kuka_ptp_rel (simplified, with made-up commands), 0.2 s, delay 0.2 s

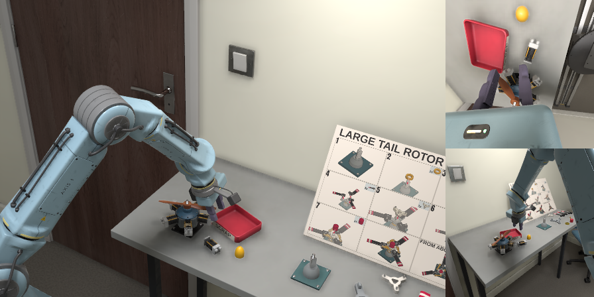R joints 30 36 12 103 -39 37 -103, 564 -227 110, 16 -21 -96, -98 -13 -13, 36. Torso joints 510. Camera -462 -842 1092, 73 42 -54, 51 -86 2

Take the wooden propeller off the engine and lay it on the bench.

PTP_REL {A1 -9.90, A2 -0.98, A3 -5.86, A4 3.90, A5 -14.42, A6 -2.29, A7 10.31}
SET_torso({t1 -1.0})
